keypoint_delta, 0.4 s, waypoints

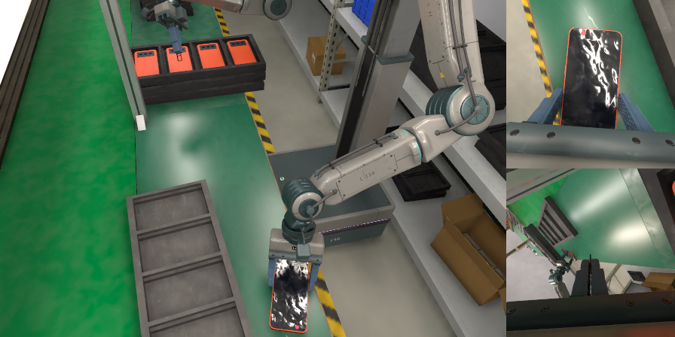R -219 587 1006, 21 62 -76, 33 68 65, 2. L 95 775 359, -5 91 -41, -99 0 12, 78. Camera 1553, 1 74 67, 100 -1 0

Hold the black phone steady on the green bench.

R500499500501504502497498497 L492473509511499497491499501
